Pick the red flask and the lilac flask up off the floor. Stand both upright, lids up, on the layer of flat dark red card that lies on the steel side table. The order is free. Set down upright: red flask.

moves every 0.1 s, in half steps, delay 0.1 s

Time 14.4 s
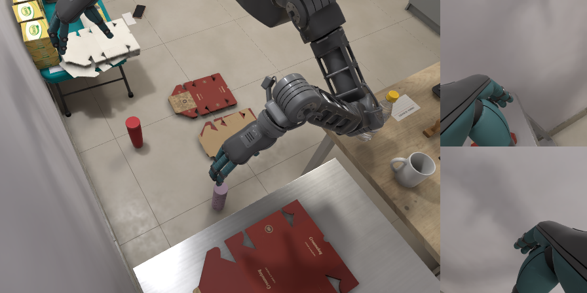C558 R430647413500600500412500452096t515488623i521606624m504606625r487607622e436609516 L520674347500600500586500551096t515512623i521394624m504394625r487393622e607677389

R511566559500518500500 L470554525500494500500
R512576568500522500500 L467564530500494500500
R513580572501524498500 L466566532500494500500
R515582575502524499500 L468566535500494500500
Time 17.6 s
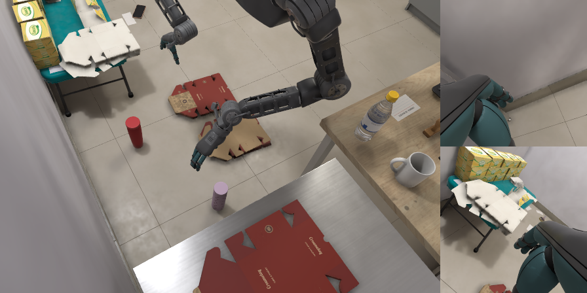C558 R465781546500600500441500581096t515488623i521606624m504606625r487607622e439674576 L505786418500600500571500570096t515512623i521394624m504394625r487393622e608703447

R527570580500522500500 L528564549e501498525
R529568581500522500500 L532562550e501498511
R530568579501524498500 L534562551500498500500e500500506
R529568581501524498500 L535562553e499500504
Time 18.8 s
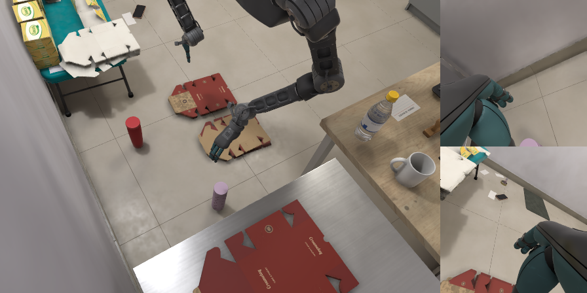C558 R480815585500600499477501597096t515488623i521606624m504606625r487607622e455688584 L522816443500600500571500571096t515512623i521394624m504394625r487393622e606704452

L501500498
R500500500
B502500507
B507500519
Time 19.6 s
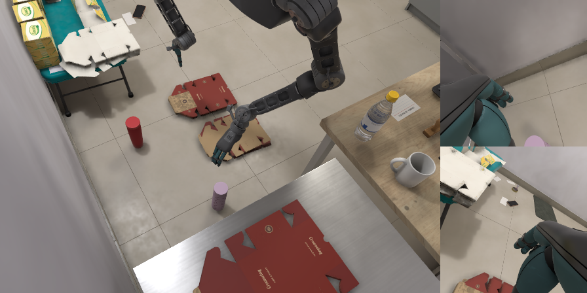C558 R463815572500600499465501594096t515488623i521606624m504606625r487607622e438688567 L524816437500600500561500579096t515512623i521394624m504394625r487393622e606704456

B527496569
B529495573
B529493575
B528492574
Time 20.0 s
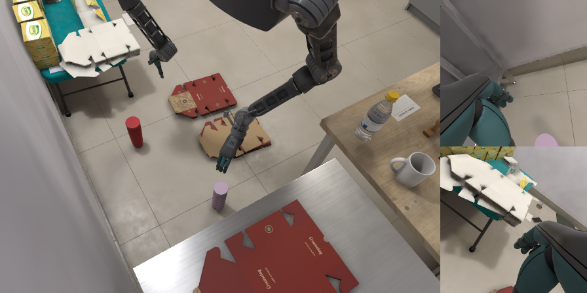C558 R438815547500600499445501584096t515488623i521606624m504606625r487607622e415688538 L527816429500600500542500591096t515512623i521394624m504394625r487393622e603704466

B526491570
B523489565
B519490557
B516492547
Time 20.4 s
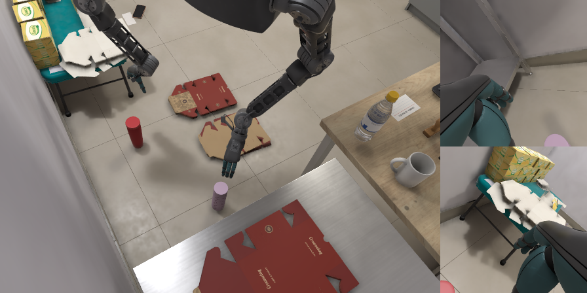C558 R419815523500600500430500571096t515488623i521606624m504606625r487607622e399688509 L530816425500600500523500597096t515512623i521394624m504394625r487393622e597704476

B512493535
B507495522
B503498510
hold
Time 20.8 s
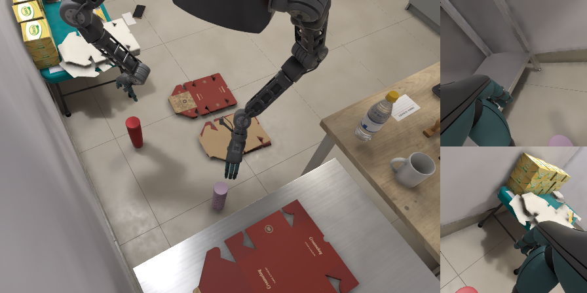C558 R413815513500600500424500566096t515488623i521606624m504606625r487607622e394688497 L531816423500600500516500599096t515512623i521394624m504394625r487393622e594704480

hold
hold
hold
hold
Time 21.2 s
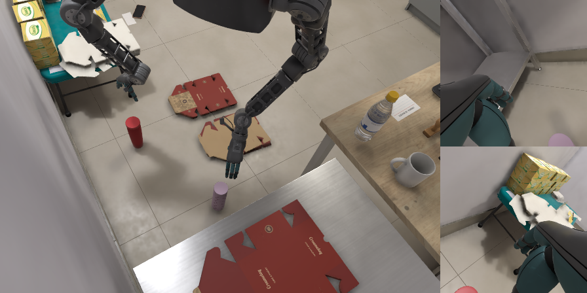C558 R414815513500600499425500566096t515488623i521606624m504606625r487607622e394688498 L531816423500600500516500599096t515512623i521394624m504394625r487393622e594704480

R500506500e500506500 L500506500e500506500
R502518501e500518500 L502518501e500518500
R500530500e500530500 L500530500e500530500
R500540500e502540501 L500540500e498538499
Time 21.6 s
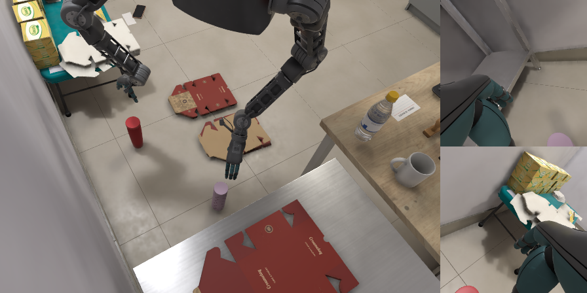C558 R414819513500600499425500566096t515488623i521606624m504606625r487607622e394692497 L531820423500600500516500599096t515512623i521394624m504394625r487393622e594708479

R500550500e506548500 L498550499e495544496
R500550500e504548499 L500550500e495544496
R500544500e501542498 L500542500e498542499
R500540500e498540499 L500538500e500540500
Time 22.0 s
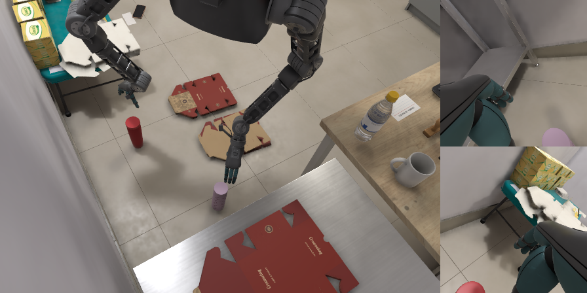C558 R414829514500600500425500566096t515488623i521606624m504606625r487607622e395702497 L531830423500600500516500599096t515512623i521394624m504394625r487393622e593717479

R500540500e500540500 L500540500e500540500
R500540500e500540500 L500542500e500540500
R500540500e498540499 L501540498e500540500
R500538500e498540499 L500538500e502540501
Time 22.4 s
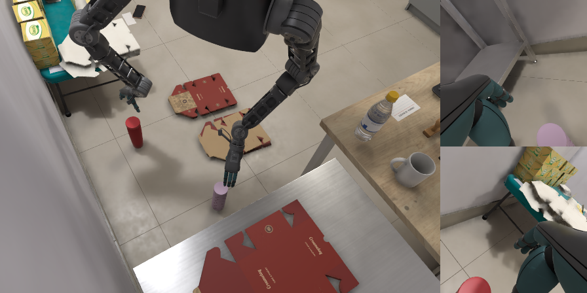C558 R414838514500600499425500566096t515488623i521606624m504606625r487607622e395711497 L531840423500600500516500599096t515512623i521394624m504394625r487393622e593726479

R500540500e500540500 L500540500e500540500
R500538500e498538501 L500538500e500540500
R500540500e500540500 L500540500e500540500
R500538500e498540499 L500540500e500540500
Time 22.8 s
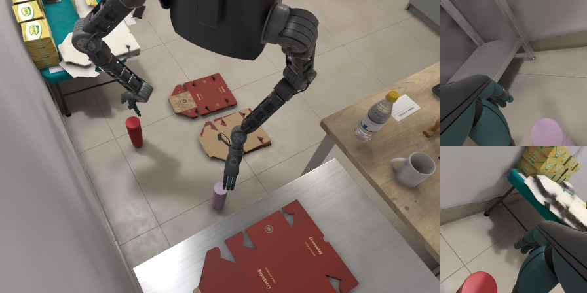C558 R414847514500600499425500566096t515488623i521606624m504606625r487607622e395720497 L531848423500600500516500599096t515512623i521394624m504394625r487393622e593735479

R500534500e496536501 L500534500e503538503
R500524500e491528502 L500524500e509534505
R498512499e493514502 L500512500
hold
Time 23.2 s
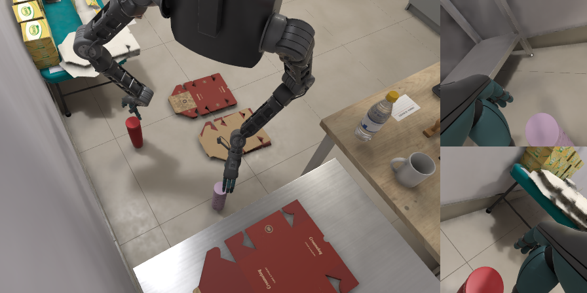C558 R414852514500600500425500566096t515488623i521606624m504606625r487607622e394726498 L531854423500600500516500599096t515512623i521394624m504394625r487393622e594742480

hold
hold
hold
R498508493 L490510497e496508484
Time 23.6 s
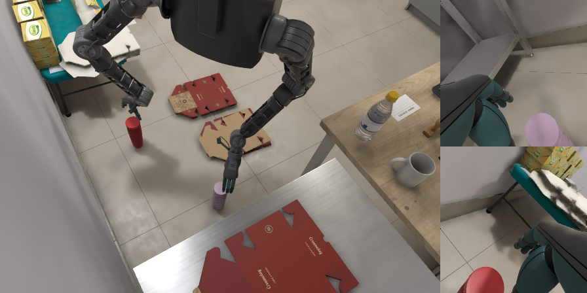C558 R414852513500600499425500566096t515488623i521606624m504606625r487607622e394726498 L531854423500600500516500599096t515512623i521394624m504394625r487393622e594742480

R495520488 L479520494e488516470
R492538483 L474538489e474522460
R492556483502500501500 L477554492e463526448
R495568488 L487566494e452526449
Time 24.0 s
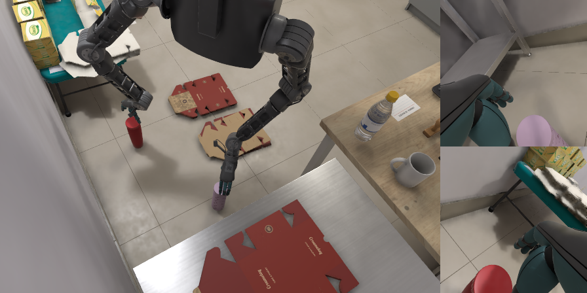C558 R412860510500600500424500565096t515488623i521606624m504606625r487607622e399730495 L526861422500600500516500599096t515512623i521394624m504394625r487393622e589746471

R499572496 L497572497501498498500e442524455
R502562501 L499564502
R499550502t500505501i500495501m500494500r500494500 L502550501t500495501i500505501m500506500r500506500
R498536501t500512501i500488501m500488500r500488500 L502536501t500489501i500512501m500512500r500512500
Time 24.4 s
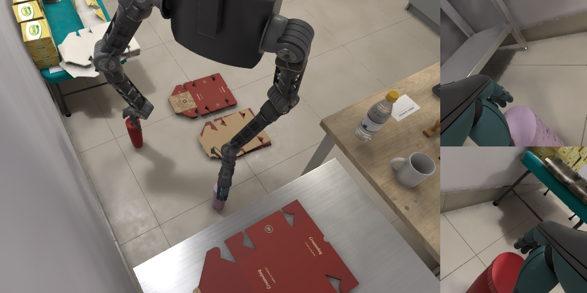C558 R412874510500600500424500566096t515489623i521604625m504605625r487605622e412740495 L525875422500600500515500599096t515511623i521396625m504395625r487395622e577750462

R500522500t500513501i500486501m500488500r500488500 L500522500t500487501i500514501m500512500r500512500
Rt500513500i500489500m500488500r500488500 L500512500t500487500i500511500m500512500r500512500
R500502500t500512500i500489500m500488500r500488500 Lt500488500i500511500m500512500r500512500
Rt500512500i500502500m500488500r500488500 L500500500t500488500i500499500m500512500r500512500
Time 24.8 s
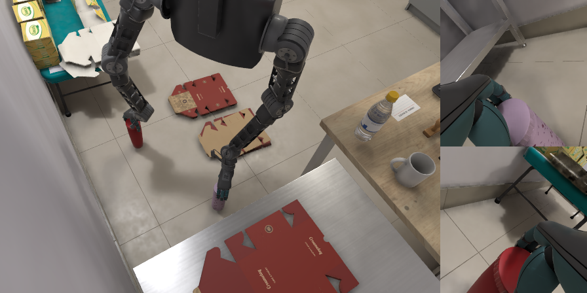C558 R412877510500600500424500566068t515506624i521588626m504590625r488589622e415742495 L525878421500600500516500599068t515494624i521411626m504411625r488411622e573751459

Rt500505500i500499500m500500499r500497500 Lt500488500m500512500r500512500
Rt501528497i499485500m500494499 Lt501478498i500512499m500504499r500502500
Rt503550487i499470497m500486498r500499500 Lt503457489i499528497m500512497
Rt505558479i499465494m501480497r501490499 Lt505442477i499537493m501520495
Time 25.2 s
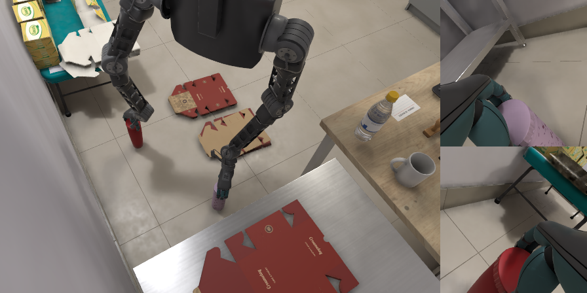C558 R412877510500600500424500566063t515511624i521588626m503590625r487586622e415742495 L525878422500600500516500599061t515489624i521412625m504413625r488419622e573751460

Rt505555479i499464494m501479497r501489499
Rt505557477i499461492m501476496r501489499 Lt506442475i499539492m501524495r500503500
Rr501489499 Lt506443475
Rt504557476 Lt506444475
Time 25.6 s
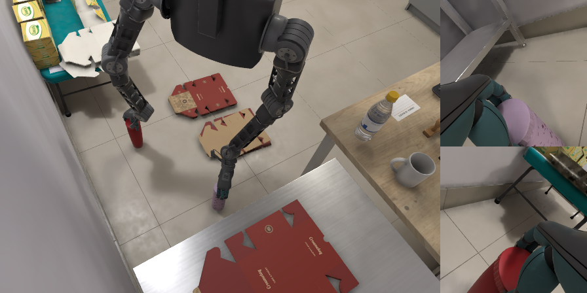C558 R412877510500600500424500566062t517512625i521588626m503590625r487585622e415742495 L525878422500600500516500599059t515487625i521412625m503413626r488420622e573751460

Rt503555478i499463493m501477496 Lt505447478i499537492m501523494
Rt502550482i499467494m501479497r501491499 L500498500t504452482i499534494m501521495
R501492498t502548484i499468495m501480497 L498490499t504454484i499532495
R501480496t501546485i499470495m501481497 L497478497t504455485i499531495m501520496
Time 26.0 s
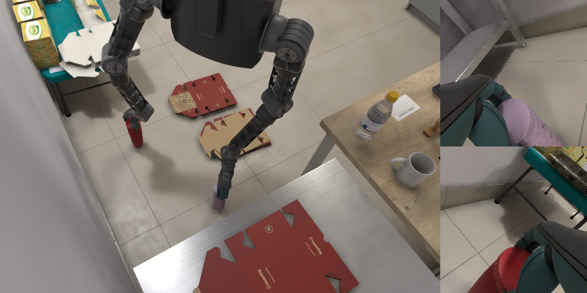C558 R412876510500600500425500566062t516511625i522587626m503589625r487584622e415742495 L525877422500600500516500599059t515487624i521412625m503413625r487420622e574751460

R499458489498498499500t501545487i499472496r501492499 L491458489t503456486i499530495m501519496
R500436479498496499500t500544487m501482497 L481438484500502500500t503457487
R503414466500492500500i498474497m501483498 L469420471499502502500
R508404448500490500500t500543488 L460408458499502502500i499529496e547488503
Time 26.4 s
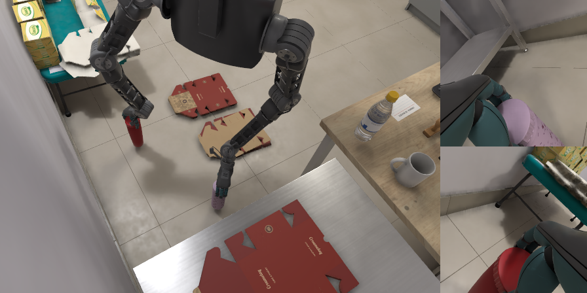C558 R413864506500600500422500563062t516510624i522587625m503589625r487584622e402733493 L522865418500600501516499599060t515488624i521412625m503413625r487420622e583749467

R511404437500488500500i498473496 L456406448t503457487e540494484
R515410430501486498500t501546486i499472496m501482497 L453408443498504499500e523498484
R515412430501484498500 L451412445t504455485i499530495e511500484
R514412433500484500500 L450412447499504502500
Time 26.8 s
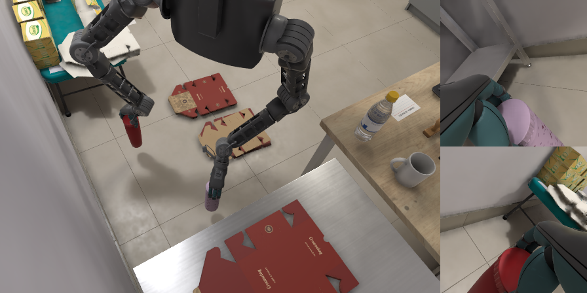C558 R416843491500600500416501554062t515511624i522587625m503589625r487584622e391721489 L513845407500600500517500598059t515488624i521412625m503413625r487420622e589748464

R515412431500482500500 L452414447t504454485i499531495m501520496
R516414428500482500500e476458473 L454412442500504500500t504453484i499532495
R514414427500482500500 L455412440
R514412427500482500500 L456412440498504499500
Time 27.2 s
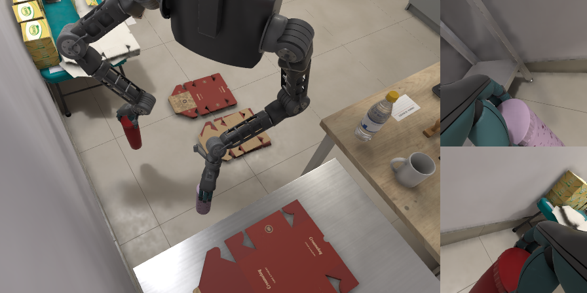C558 R419825476500600500409500542062t515511624i522587625m503589625r487584622e385711484 L503826395500600501520499598059t515487624i521412625m504413625r487420622e588749458

R514412427500480500500 L455414446
R514414429500480500500 L457414446500504500500
R514412429500480500500 L460412443
R514412429500480500500 L462410442499504502500e472504453
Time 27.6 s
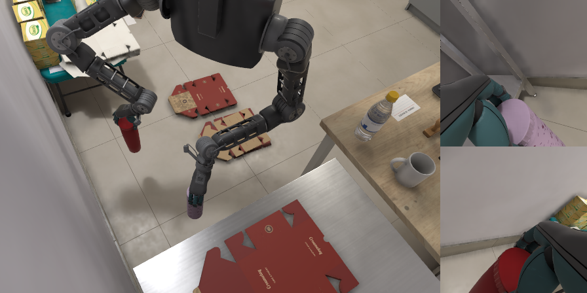C558 R422805461500600500404500528062t515511624i522587625m503589625r487584622e382702479 L494807383500600501523499597059t515488624i521412625m504413625r487420622e582750451

R514412429500480500500 L462408444e468502450
R514410429500480500500 L464408444498504499500e473496434
R513410431500478500500 L465408447498504499500e476492423
R513410431500478500500 L467408445500504500500e470490429
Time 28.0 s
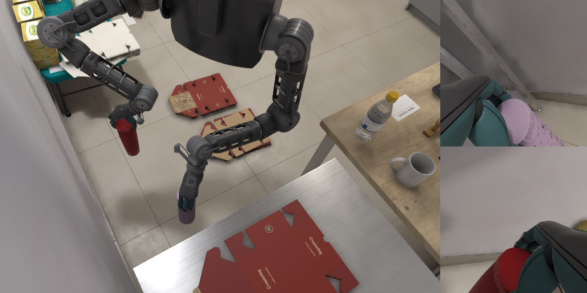C558 R425786445500600500401500513062t515511624i522586625m503589625r487584622e380693474 L487787372500600500525500597059t515488624i521412625m504413625r487420622e576750437

R513408431500478500500 L469408448500504500500e467486426
R512406433500478500500 L469406448500504500500e471478419
R512406435500478500500 L471404448500504500500e464476428
R512406435500478500500 L473402449500504500500e465470426
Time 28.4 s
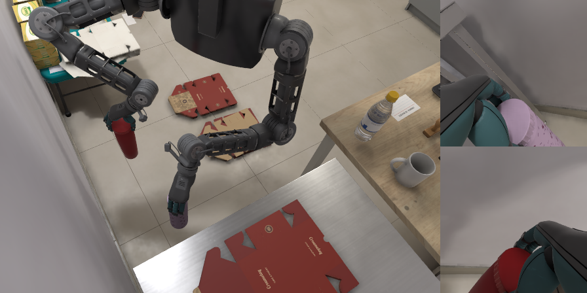C558 R428766431500600500400500496062t515511624i522586625m503589625r487584622e380682469 L480767361500600500529500596059t515487624i521412625m504413625r487420622e568746421

R511406437500478500500 L472404451500504500500e470462421
R511404437500478500500 L477402450500504500500e468458427
R511402437500476500500 L478400452499506502500e473450426
R511402439500476500500 L477400454499506502500e472446430
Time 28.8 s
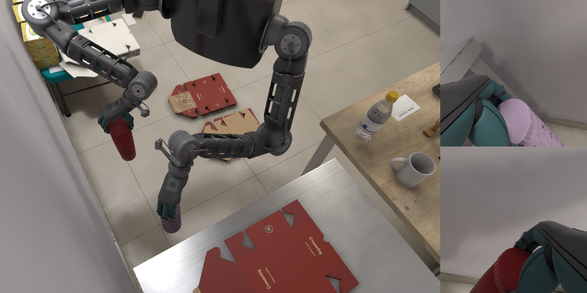C558 R430746417500600500402500478062t515511624i522586625m503589625r487584622e380671466 L475746351500600500533500595059t515488624i521412625m504413625r487420622e561736404

R510402441500476500500 L480400453500504500500e465446438
R510402441500476500500 L481398455500504500500e472436436
R508400442500476500500 L483396456500504500500e475432439
R510400443500476500500 L488394455499504502500e479426442
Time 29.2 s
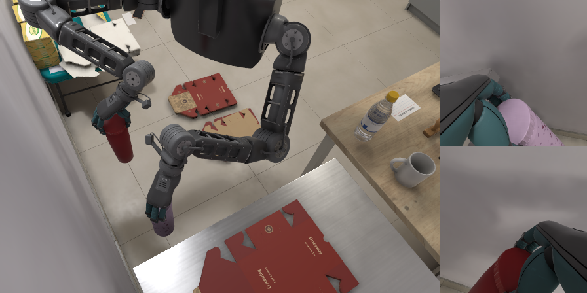C558 R432725405500600500408500461062t515511624i522586625m503589625r487584622e381660465 L471724342501600500536500593059t515487624i521412625m504413625r487420622e555723390

R509400444500476500500 L487394457499506502500e480422447
R509398446500476500500t501545487i497473496m502482497r502491499 L489394457500506500500e478420452
R509396446500474500500 L490392460499506502500e483414456
R508396448498474499500 L492392462499506502500e486410461
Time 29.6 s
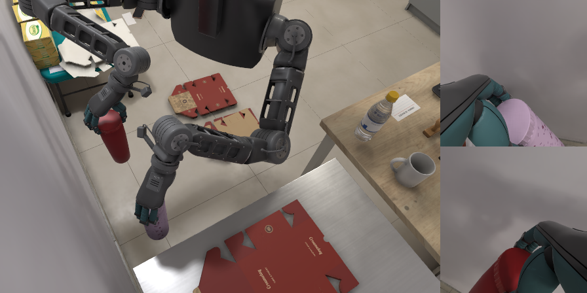C558 R435704393500600500417500444062t515510624i521586625m504589625r487584622e384651464 L468701333500600500540500592059t515487624i521412625m504413625r487420622e550705380

R508396448498476499500 L494392461e491402464
R507398452500476500500 L496392463500504500500e484408475
R506402456500476500500 L497396466499506502500e486412482
R504410462500478500500 L497406472499506502500e493418488
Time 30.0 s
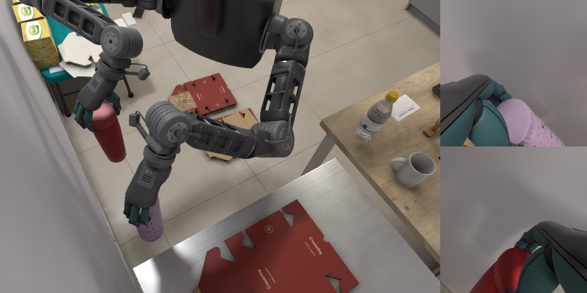C558 R436682383500600500429500430062t515510624i521586625m504589625r487584622e387643463 L467678325500600500544500590059t515487624i521412625m504413625r487420622e547685374

R504430470500484500500 L500426477e494430492
R504450478498488499500 L500448485499502502500e497448495
R503474490 L500474494
hold
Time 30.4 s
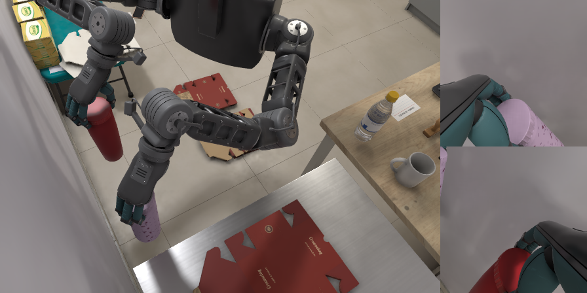C558 R437671378501600499436500423062t515510624i521586625m504589625r487584622e389640462 L467667322500600500545500589059t515487624i521412625m504413625r487420622e547673373

R498498499 L500500500
hold
hold
hold
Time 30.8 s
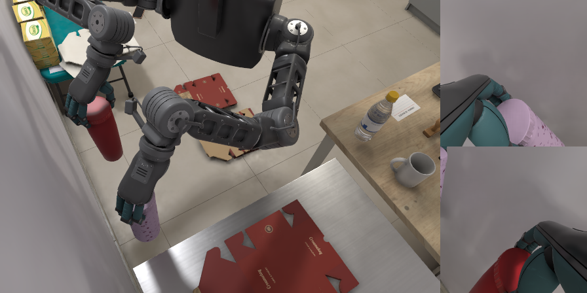C558 R437671378501600499436500423062t515510624i521586625m504589625r487584622e389640462 L467667322499600500545500589059t515487624i521412625m504413625r487420622e547674373

hold
R500496500 B500500505
B500500515
B500500528
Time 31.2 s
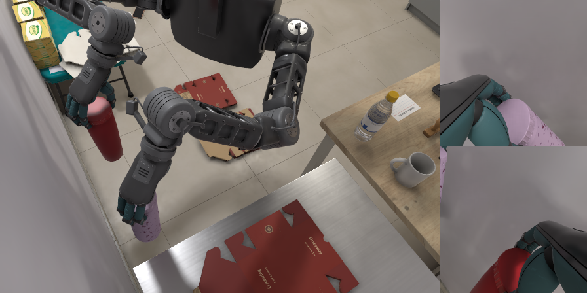C558 R439671377501600499437500422062t515510624i521586625m504589625r487584622e390640459 L470667322499600500544500590059t515487624i521412625m504413625r487420622e549674373

B500500540
L501496498501500498500 B499500550
L501498498 B499500559
L500498500 B500500567
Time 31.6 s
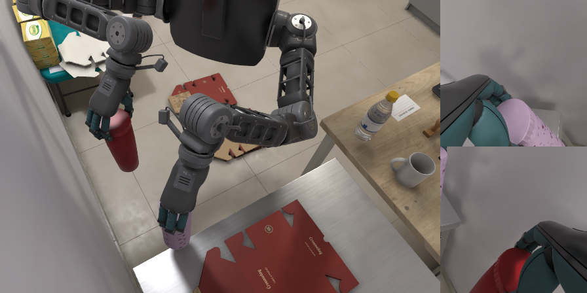C558 R456671367501600500449500414062t515510624i521586625m504589625r487584622e395640442 L495667317500600500530500595059t515487624i521412625m504413625r487420622e565673380

B501500572
B500500575
B500500576
B500500575
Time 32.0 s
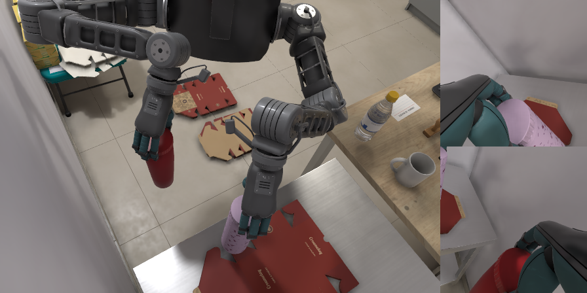C558 R484671357501600500470500405062t515510624i521586625m504589625r487584622e408640416 L533667317500600500508500600059t515488624i521412625m504413625r487420622e587673394

B500500572
B500500567
B500500559
B500500550
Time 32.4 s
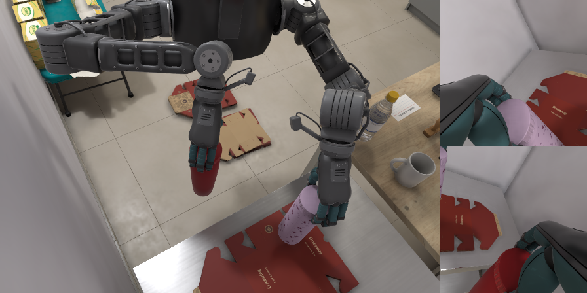C558 R511671353501600500490500400062t515510624i521586625m504589625r487584622e424640395 L568667324500600500487500599059t515488624i521412625m504413625r487420622e604673410

B500500539
B500500528
B500500515
hold
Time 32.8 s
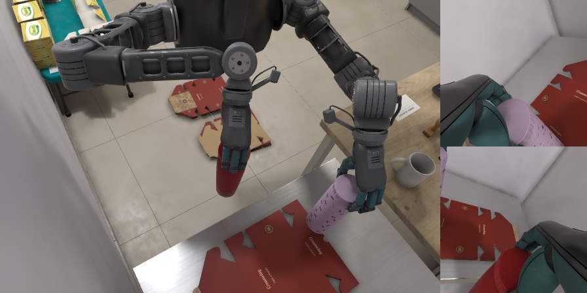C558 R523671354501600500499500400062t515510624i521586625m504589625r487584622e433640388 L582667330500600500478500598059t515488624i521412625m504413625r487420622e611673419

hold
B500500500
hold
R503494490500498500500 L503496497500502500500
